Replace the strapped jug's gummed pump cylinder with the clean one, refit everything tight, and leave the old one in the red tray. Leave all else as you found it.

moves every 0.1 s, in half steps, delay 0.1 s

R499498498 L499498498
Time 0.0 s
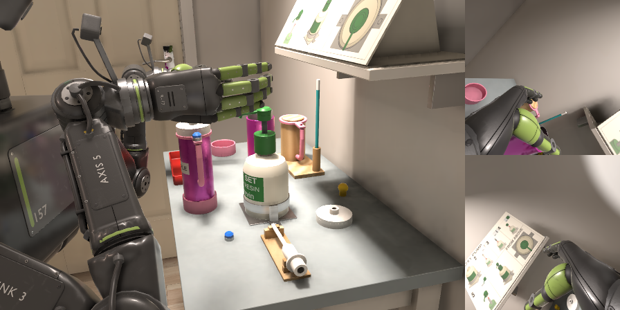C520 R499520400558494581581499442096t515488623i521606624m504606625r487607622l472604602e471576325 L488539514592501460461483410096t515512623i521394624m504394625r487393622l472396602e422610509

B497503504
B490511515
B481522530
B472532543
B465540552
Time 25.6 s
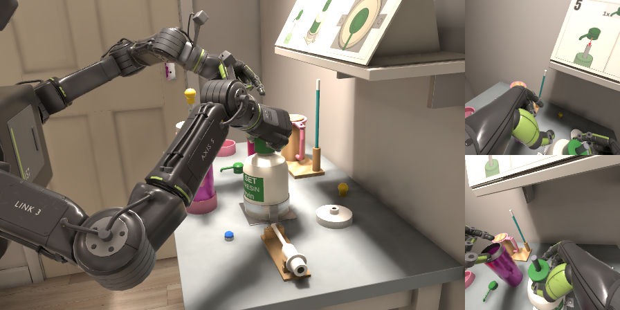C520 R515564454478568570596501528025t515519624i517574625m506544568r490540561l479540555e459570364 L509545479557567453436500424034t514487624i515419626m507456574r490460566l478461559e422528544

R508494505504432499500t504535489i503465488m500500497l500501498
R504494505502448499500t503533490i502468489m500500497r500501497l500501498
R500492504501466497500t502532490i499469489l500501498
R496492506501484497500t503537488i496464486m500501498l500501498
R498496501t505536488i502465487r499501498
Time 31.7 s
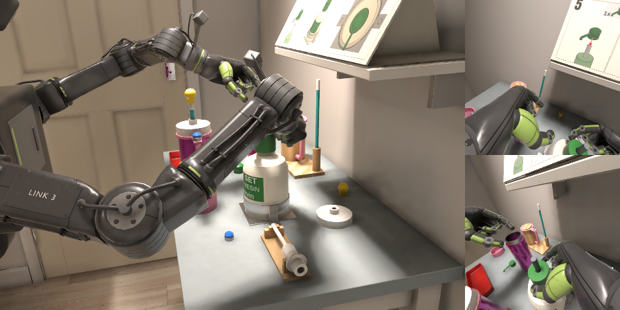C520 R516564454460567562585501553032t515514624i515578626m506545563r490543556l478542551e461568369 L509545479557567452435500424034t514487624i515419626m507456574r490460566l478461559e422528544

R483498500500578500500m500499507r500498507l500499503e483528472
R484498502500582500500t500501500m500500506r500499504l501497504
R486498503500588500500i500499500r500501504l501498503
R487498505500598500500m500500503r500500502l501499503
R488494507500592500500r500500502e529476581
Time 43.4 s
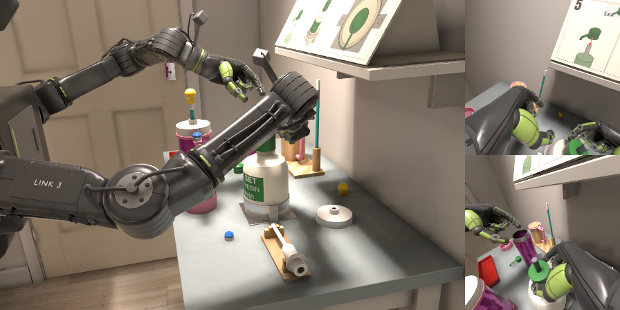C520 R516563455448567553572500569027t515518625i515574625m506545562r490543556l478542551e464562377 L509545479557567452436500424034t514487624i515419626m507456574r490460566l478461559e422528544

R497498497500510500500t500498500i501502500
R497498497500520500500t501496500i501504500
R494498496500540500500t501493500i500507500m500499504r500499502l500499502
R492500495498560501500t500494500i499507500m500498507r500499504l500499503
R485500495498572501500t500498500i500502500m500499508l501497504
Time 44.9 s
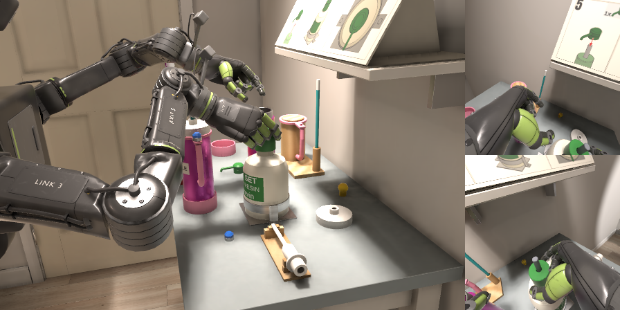C520 R514562454547567557577500436035t515512625i515581625m506543574r490540566l478539560e463565375 L509545479557567452436500424034t514487624i515419626m507456574r490460566l478461559e422528544

hold
R497498499500498500500t500504500i500495500
R499498498500494500500
R499498498500486500500t500510499i500490499m500500499r500500499l501500499
R501500497500472500500t501524495i502477495m500500497r500500497l500500497
R506500498501438502500t503536489i504465488l501500497
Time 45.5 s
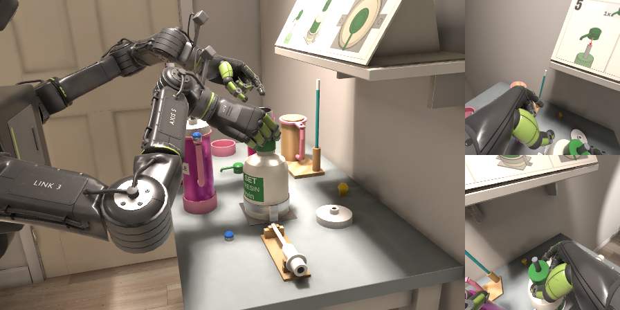C520 R514563454543567561582500442027t515517624i515576625m506543573r490540565l479539559e462566371 L509545479557567452436500424034t514487624i515419626m507456574r490460566l478461559e422528544

R509500496501410502500t503537488i505463487m500500497r500500497
R509500496503406501500t503538487i506461485m500500497r500500497l501501498
R510500498503414501500m500500497l500500498
R509498501502420499500i504461485m500500497r500500497l500500498
R510496505502424499500m500500497r500500497l500500498
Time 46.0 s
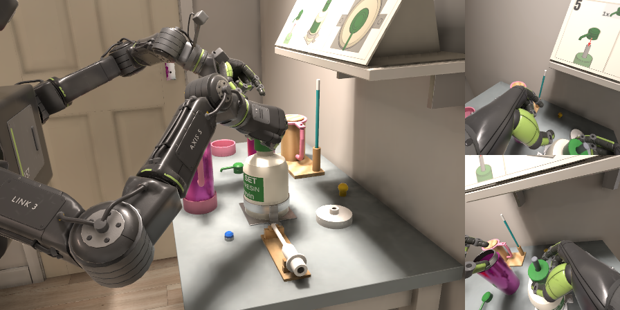C520 R515563454494568573600502506024t516520624i519575625m507543569r490540561l479540555e458568359 L509545479557567453436500424034t514487624i515419626m507456574r490460566l478461559e422528544

R509496507502426499500
R507496506503430497500t503537487i503463486m500500497r500501498l500501498
R504496505503446497500t503535489i503465488l500501498
R500496504501466497500t503533490i502467489m500501498r499501498
R497494503499482498500i502468490r499501499l500501499
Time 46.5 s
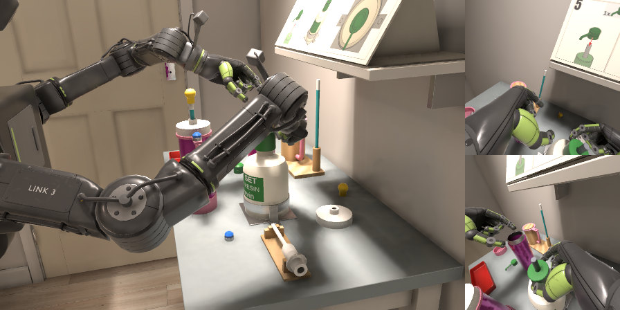C520 R516563454452567557577501564025t516519624i517574625m507543564r490541558l479541552e463564373 L509545479557567453436500424034t514487624i515419626m507456574r490460566l478461559e422528544

Rt503530491i505471491m500501499l500501499
R498498501500500500500t503527493i505473493m500501499r500502499
Rt502525494i504475494
Rt502524494i504476494
Rt501517497i502483497
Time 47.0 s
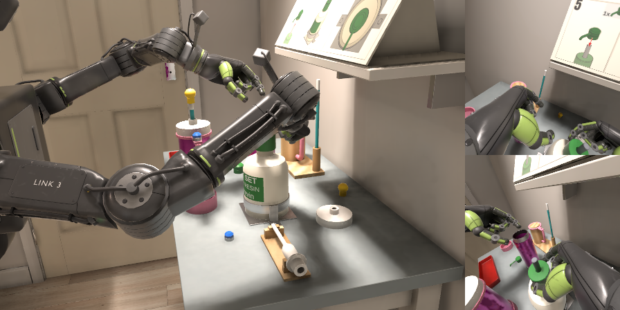C520 R516563454448567554572500569026t516518624i515574625m506545563r490543556l478542551e464562377 L509545479557567452436500424034t514487624i515419626m507456574r490460566l478461559e422528544

R497496499500502500500t500505499i500495499
R496496500500506500500t500499500i499501500r500499500
R496498500500514500500t500497500i500503500
R495498498500528500500t501495500i501505500m500500501r500499501l500500501
R493498494497550499500t501493500i501508500m500499505r500498503l500499501e479518429
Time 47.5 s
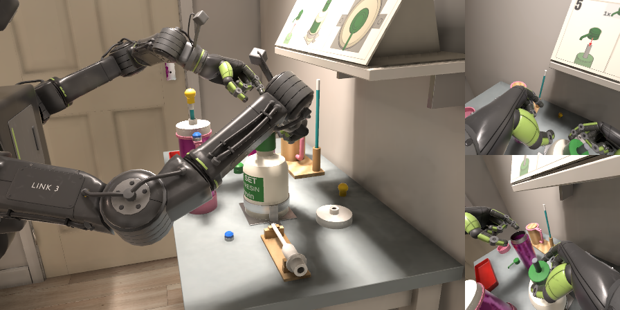C520 R516563455452567557577500564031t515515624i515577625m506545563r490542556l478542551e463563374 L509545479557567452436500424034t514487624i515419626m507456574r490460566l478461559e422528545

R489500494497568499500t500496500i500504500m500499506r500499506l501498505e475512419
R485500495500574500500t500499500m500500506r500499505l500499503e478518442
R485500499500578500500m500500506l501499505e485522472
R485496501500580500500t500502500i500499500m500499505r500500502l500499504
R486496503500586500500m500499504r500500502
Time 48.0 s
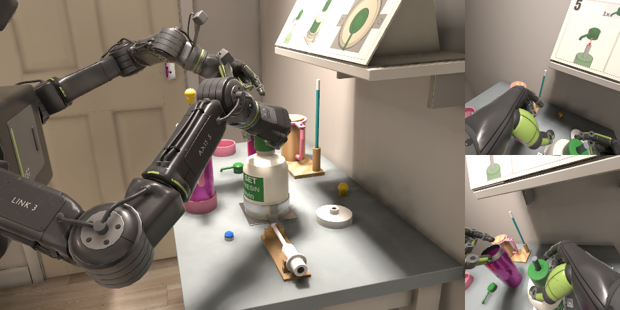C520 R515563454497568574600500505037t515511624i515582625m506544571r490540562l478540556e458568359 L509545479557567452436500424034t514487624i515419626m507456574r490460566l478461559e422528545

R487498505500596500500r500500502l500499502
R488494507499592498500r500500502e530476583
R491492505499564498500r500500502l501500501e522474569
R494494502499536498500
hold
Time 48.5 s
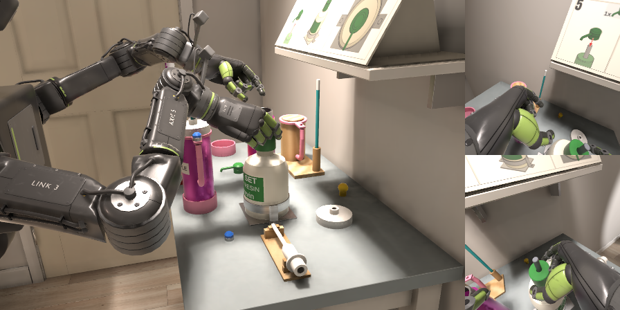C520 R514562454545566560580500440035t515512624i515581625m506543574r490540565l479539559e462565372 L509545479557567452436500424034t514487624i515419626m507456574r490460566l478461559e422528544

R497500499498504501500
hold
hold
R499498498501498502500t500510500i500489500
R499498498501494502500t500505500i500495500
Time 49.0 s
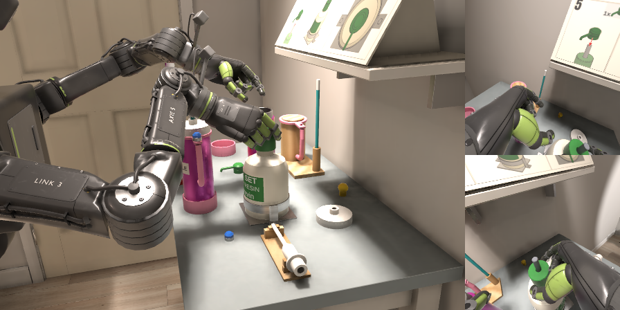C520 R514562454547567557577499437035t515513624i515581625m506543574r490540566l479539560e463564375 L509545479557567452436500424034t514487624i515419626m507456574r490460566l478461559e422528544

R501498497500486500500t501518497i502483497m500500498r500500498l500500498
R501498497500472500500t502530492i504471492m500500497r500500497
R505500496500440500500t503538487i505463487m500500497l501500497
R509500496501410502500m500500497r500500497e472506412
R511500496501406502500t503538487i505461486m500500497r500500497l501501497e477502434
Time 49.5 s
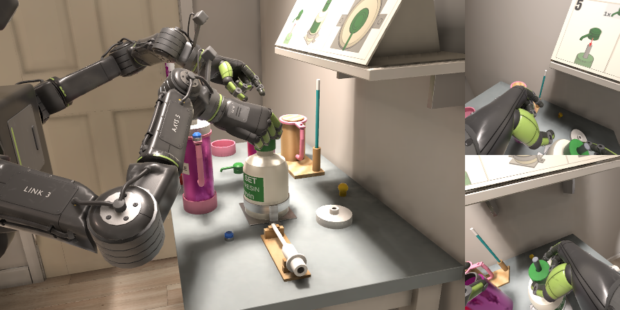C520 R514563454526568569594500465025t516520624i515575625m506543571r490540563l479539557e461566367 L509545479557567452436500424034t514487624i515419626m507456574r490460566l478461559e422528545

R512498498502414499500m500500497
R511498500502420499500i506462487m500500497r500500497l500500498
R509498501503424501500t503535488i506466488m500500497l500500498
R510498503501426502500t502532490i506470491m500500497r500501497l500500498
R508498505500430500500t501529492i504473493m500500497l500501498
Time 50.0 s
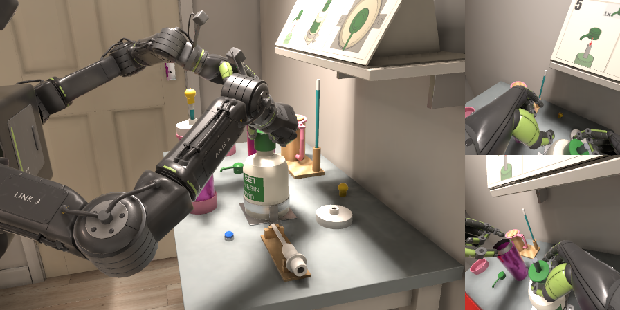C520 R515563454470567568592501540025t516519625i517574625m507543566r490540559l479540553e459566361 L509545479557567453436500423034t514487624i515419626m507456574r490460566l478461559e422528544

R503494507502446499500t500528492i500474492
R500494504502464499500t501530492i501472492m500501498r499501499l500501499
R498496501502482499500t501529492i503473492l500501499
hold
Rt501528493i502474493m500501499r500501499l500501499
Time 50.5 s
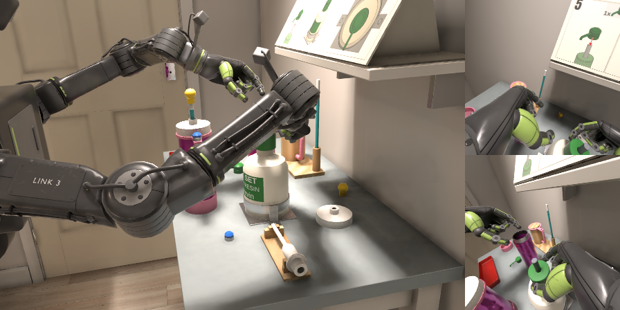C520 R516562454448567554572500570026t515519624i516574625m507544563r490542557l478541551e464561376 L509545479557567452436500424034t514487624i515419626m507456574r490460566l478461559e422528544

Rt502529492i503473492
Rt501521495i502480495
Rt500506499i501494499m500499501
R497498499498508501500t500499500i501501500r500499501l500499501
R495500498497530499500t500497500i501503500
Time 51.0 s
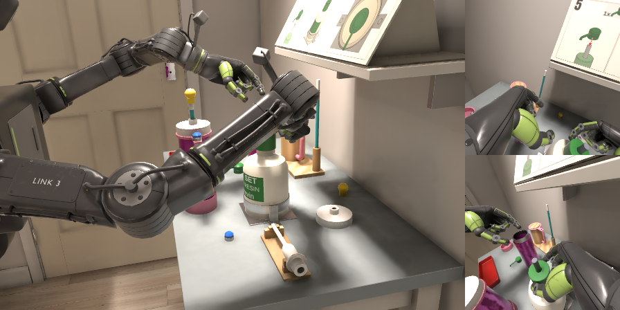C520 R516562454449567554572500569027t515518624i515575625m507545563r490542556l478542551e464561376 L509545479557567452436500424034t514487624i515419626m507456574r490460566l478461559e422528545

R492500495499550498500t500494500i501505500
R489498494500564500500t500493500i500508500m500499505r500499502l501499504
R488500496500572500500t500496500i500504500m500500506r500499506e475516437
R487500499500574500500t500499500i500501500m500501507r500500505l500499502e484514463
R488496502500568500500t500502500m500500506r500500503l501498503e494510490
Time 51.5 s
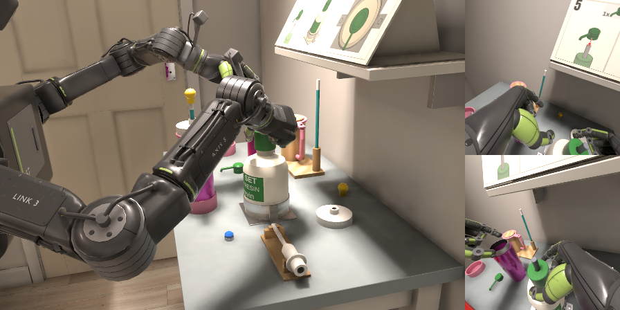C520 R515563454483568572597500523038t515510624i516583625m507544568r490540561l478540555e458566360 L509545479557567452436500424034t514487624i515419626m507456574r490460566l478461559e422528545

R491496504500556500500r500500502l501498503e502502506
R495496504502532499500m500500503r500499503
R496496501500512500500r500500502
R498498501r500500502l500500501
Rl500501501
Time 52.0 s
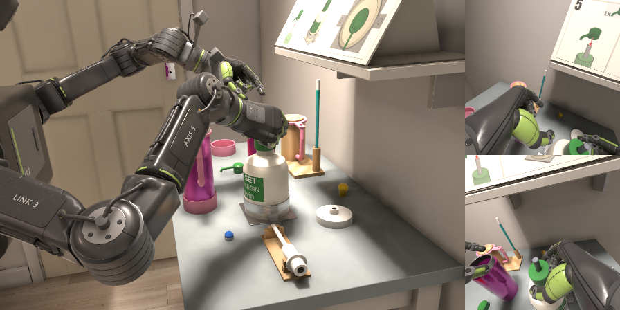C520 R515562454508567573599500490036t515512625i516582625m507544574r490540565l479538558e458567360 L509545479557567452436500424034t514487624i515419626m507456574r490460566l478461559e422528544

Rt500507500i500493500l500501501
R497498499500498500500t500502500i500498500
R499498498500490500500t500507499i500493499m500500499r500500499l500500499
R502498499500470500500t500504500i500495500m500499500r500500501l500500501
R504498500500450500500l500500501
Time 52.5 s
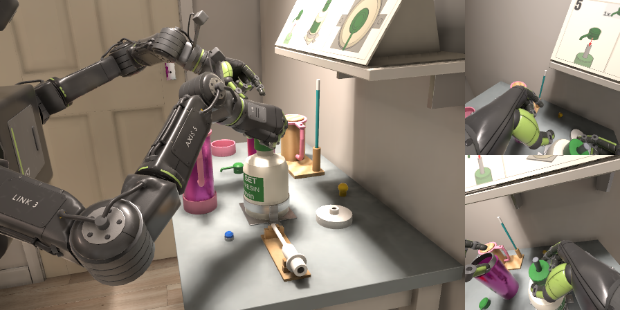C520 R515563454503568574600500496028t515517624i516577625m507544574r490540565l479539559e458567359 L509545479557567452436500424034t514487624i515419626m507456574r490460566l478461559e422528544

R509496501501434502500t500503500i500497500r500500501l500500501
R510494503503426501500t500509499i500491499m500500497r500500497l500501498
R508492503502424499500t500516497i501486497l501500497
R504492505504430499500m500500497r500500497l501501497
R502492506504444499500t501518497i502484497m500500497r500500497l501501497
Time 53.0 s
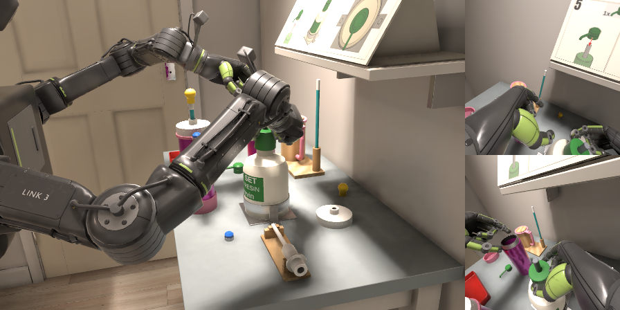C520 R516562454459567562584501555026t515518624i515575625m507543571r490540564l479539557e461565367 L509545479557567453436500424034t514487624i515419626m507456574r490460566l478461559e422528544

R499494503501470497500m500500497r500500497
Rm500500497r500500497l500500498
Rm500500497r500500497l500500498
hold
Rm500500497r500501497l500501498
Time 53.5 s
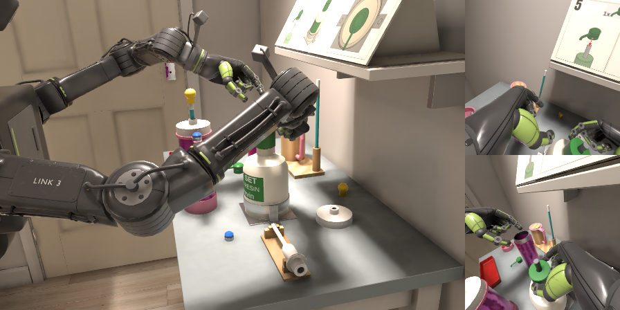C520 R515561455448567553572500570025t515519625i515575625m507543567r490540559l479540554e464561377 L509545479557567452436500424034t514487624i515419626m507456574r490460566l478461559e422528544

hold
R498496501
R497492499497500499500m500501498r499501499l500501498
R497486499
R497480499496502500500
R497470499496512500500m500501499r500502499
